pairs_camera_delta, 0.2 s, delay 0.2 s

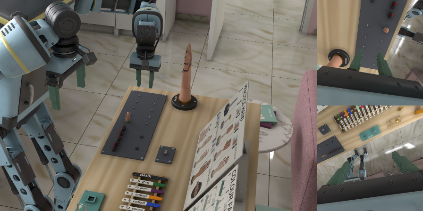R -234 -31 1230, -3 83 56, -39 50 -77, 110. L -53 -84 1816, -4 83 56, -98 -15 16, 36. Base. Camera 1100, 3 -83 -56

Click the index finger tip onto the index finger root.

R: position x=+0 y=+0 z=+0 | L: position x=-55 y=+70 z=+2 rotation rx=-0.2 ry=+0.0 rz=+0.1 | base forward=+0 left=+0 turn_left=+0.0
